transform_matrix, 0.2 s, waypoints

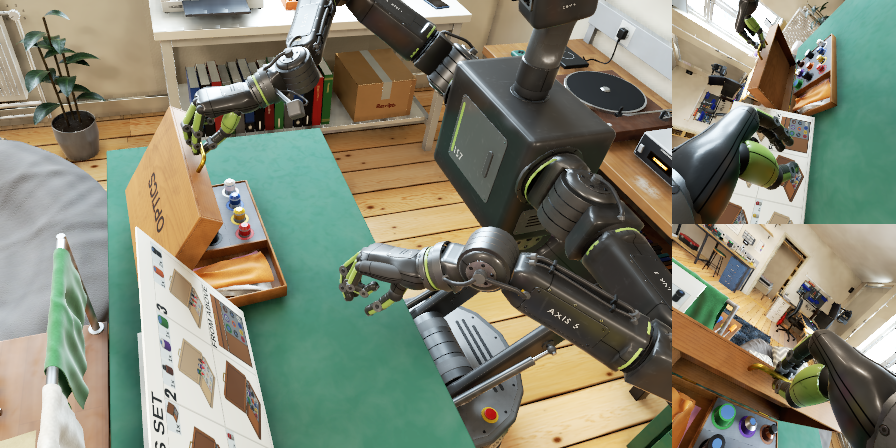R 601 -114 1043, 47 2 -88, 88 0 47, 0, tips 16 38 124, 23 50 125, 6 51 125, -10 43 56, -22 42 51. L 408 243 984, 37 0 -93, -52 83 -21, 21, tips 15 -29 125, 24 -64 125, 6 -65 125, -10 -40 66, -22 -39 60. Base. Camera 650 708 1635, -27 -67 -69, -95 30 8
right matrix: -0.011 0.883 0.470 0.601 1.000 0.002 0.020 -0.114 0.017 0.470 -0.883 1.043; gripper: 0.000; thumb: 0.016 0.038 0.124; index: 0.023 0.050 0.125; middle: 0.006 0.051 0.125; ring: -0.010 0.043 0.056; little: -0.022 0.042 0.051
left matrix: -0.770 -0.518 0.372 0.408 -0.558 0.830 -0.001 0.243 -0.308 -0.208 -0.928 0.984; gripper: 0.021; thumb: 0.015 -0.029 0.125; index: 0.024 -0.064 0.125; middle: 0.006 -0.065 0.125; ring: -0.010 -0.040 0.066; little: -0.022 -0.039 0.060
base: 0.000 0.000 0.000

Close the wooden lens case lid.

right matrix: -0.004 0.875 0.484 0.560 1.000 -0.004 0.014 -0.111 0.014 0.484 -0.875 1.023; thumb: 0.017 0.057 0.116; index: 0.020 0.039 0.120; middle: 0.006 0.048 0.123; little: -0.021 0.042 0.051
left matrix: -0.770 -0.518 0.373 0.407 -0.558 0.830 0.000 0.243 -0.309 -0.208 -0.928 0.985; thumb: 0.015 -0.029 0.124; index: 0.024 -0.064 0.126; little: -0.021 -0.039 0.060
